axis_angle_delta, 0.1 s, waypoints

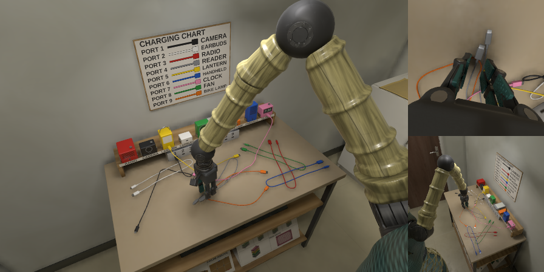R 623 -383 43, -2 -1 -100, 75 -66 0, 30. Base. Camera 477 211 852, 18 -74 -64, -98 -19 -5

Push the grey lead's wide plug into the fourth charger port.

position: -0.1 -0.1 -0.4; rotation: -0.21 0.40 -0.89 0.2; gripper: 2.1
base: 0.0 0.0 0.0
